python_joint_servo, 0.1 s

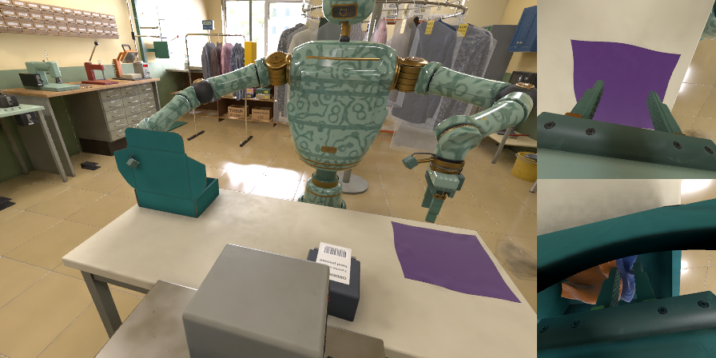R joints 57 66 -69 59 114 -86 14, 441 -562 869, -1 9 -100, 2 -100 -9, 22. L joints 83 55 -93 104 109 -95 -19, 456 285 954, 1 -1 -100, -99 12 -1, 65. Torso joints 382. Base. Camera 1123 9 1328, -86 -22 -45, -26 96 2
right.servo_j([1.000, 1.144, -1.206, 1.034, 1.997, -1.493, 0.245])
right.gripper.move(0.022)
left.servo_j([1.448, 0.966, -1.614, 1.807, 1.896, -1.651, -0.334])
left.gripper.move(0.065)
torso.move(0.382)
base.move(0.000, 0.000, 0.000)

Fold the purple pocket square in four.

right.servo_j([1.032, 1.196, -1.225, 1.159, 1.901, -1.507, 0.364])
left.servo_j([1.446, 0.957, -1.616, 1.806, 1.892, -1.650, -0.326])
